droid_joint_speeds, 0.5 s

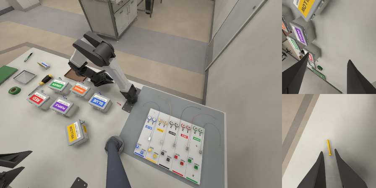R joints 5 20 113 72 106 -30, 266 -350 35, -38 -31 -87, -63 77 0, 23. L joints 7 -36 127 53 66 17, 257 196 164, 48 -46 -75, 9 87 -48, 75. Camera -130 -58 627, 22 -43 -88, -89 -46 0

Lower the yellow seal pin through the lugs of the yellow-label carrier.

[0.00, 0.01, -0.01, 0.00, 0.00, 0.00, 0.70, -0.15, -0.23, -0.04, 0.15, 0.13, -0.72, 0.00]
